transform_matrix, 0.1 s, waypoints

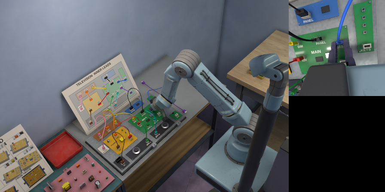R 591 81 54, 61 0 -79, 1 -100 0, 15. Base. Camera -267 877 1343, 53 -46 -71, -71 -70 -7
matrix: 0.794 0.007 0.608 0.591 0.008 -1.000 0.001 0.081 0.608 0.004 -0.794 0.054; gripper: 0.015
base: 0.000 0.000 0.000

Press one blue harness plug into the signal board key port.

matrix: 0.797 0.007 0.604 0.591 0.008 -1.000 0.001 0.081 0.604 0.004 -0.797 0.053; gripper: 0.000
